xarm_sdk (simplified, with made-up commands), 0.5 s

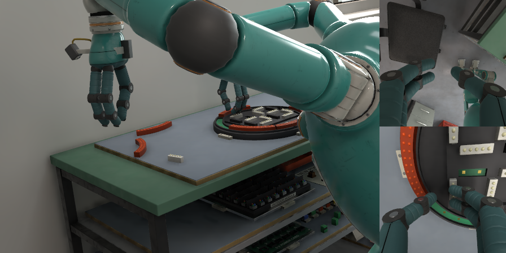R 444 -352 71, 8 -4 -100, -86 50 -9, 18, tips 0 -18 146, 12 17 147, -12 18 147. L 450 345 239, 1 5 -100, 0 -100 -5, 24, tips 0 21 145, 12 -20 146, -12 -20 146. Base. Camera -9 1137 463, 36 -89 -27, -93 -35 -9
right.set_servo_cartesian([444.3, -351.7, 71.3, -175.0, 0.3, -120.4])
right.set_gripper_position(122)
right.move_thumb(0.0, -17.9, 145.7)
right.move_index(11.5, 17.1, 146.6)
right.move_middle(-11.5, 17.5, 146.9)
left.set_servo_cartesian([450.5, 344.8, 239.0, -177.1, -0.3, 0.1])
left.set_gripper_position(160)
left.move_thumb(0.0, 21.1, 145.1)
left.move_index(11.5, -19.7, 146.4)
left.move_middle(-11.5, -19.8, 146.4)
base.move(0.0, 0.0, 0.0)

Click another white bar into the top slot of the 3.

right.set_servo_cartesian([445.6, -352.1, 51.1, -174.5, 0.3, -120.4])
right.set_gripper_position(123)
right.move_thumb(0.0, -18.0, 145.7)
right.move_index(11.5, 18.0, 146.4)
right.move_middle(-11.5, 17.7, 146.9)
left.set_servo_cartesian([450.1, 344.7, 239.2, -177.1, -0.4, 0.1])
left.set_gripper_position(158)
left.move_thumb(0.0, 21.0, 145.1)
left.move_index(11.5, -19.9, 146.4)
left.move_middle(-11.5, -19.9, 146.4)
